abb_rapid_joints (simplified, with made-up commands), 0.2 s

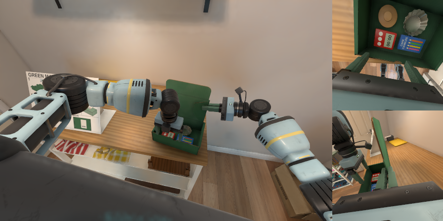R joints 59 21 -43 64 115 -61 -75, 577 -40 181, 11 97 -24, 99 -11 0, 6. L joints 92 26 -101 96 83 -77 65, 443 102 86, 0 0 -100, -11 -99 0, 100. Torso joints 514. Base. Head 15 44. Camera 95 21 593, 69 19 -69, 26 -97 0
T_ROB_R: MoveAbsJ [58.9,20.9,-43.4,64.0,115.1,-61.2,-75.0], v10, fine, tool0;
T_ROB_R: g_MoveTo 5.8;
T_ROB_L: MoveAbsJ [92.1,26.5,-100.8,95.9,82.7,-77.1,64.6], v10, fine, tool0;
T_ROB_L: g_MoveTo 99.8;
Set_torso [513.7];
Set_base [0.0,0.0,0.0];
Set_head [15.0,44.1];

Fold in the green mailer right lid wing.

T_ROB_R: MoveAbsJ [58.9,21.1,-43.5,64.6,114.8,-60.5,-74.2], v20, fine, tool0;
T_ROB_R: g_MoveTo 5.4;
T_ROB_L: MoveAbsJ [93.1,30.1,-98.7,98.1,84.9,-77.2,62.5], v150, fine, tool0;
T_ROB_L: g_MoveTo 100.1;
Set_base [0.1,0.0,0.0];
